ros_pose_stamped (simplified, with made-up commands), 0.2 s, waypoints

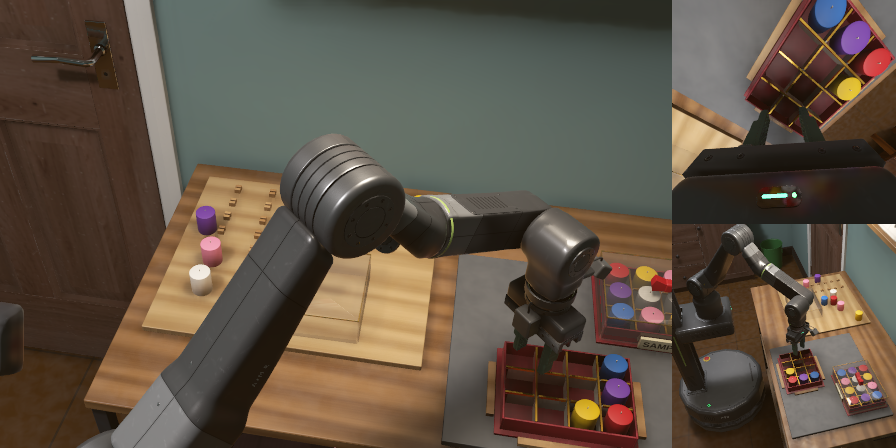R 445 -482 96, 0 0 -100, -74 -67 0, 43. Base. Camera -354 -319 1066, 72 12 -68, 18 -98 1
pose: {position: {x: 0.4453, y: -0.4816, z: 0.0964}, orientation: {x: 0.915, y: -0.403, z: 0.000, w: 0.000}}
gripper: {position: 0.0425}
base: {forward: 0.0000, left: 0.0000, turn_left: 0.000}

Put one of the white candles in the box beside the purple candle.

pose: {position: {x: 0.4759, y: -0.4385, z: 0.0964}, orientation: {x: 0.911, y: -0.411, z: -0.001, w: 0.000}}
gripper: {position: 0.0505}
base: {forward: 0.0001, left: -0.0001, turn_left: 0.000}
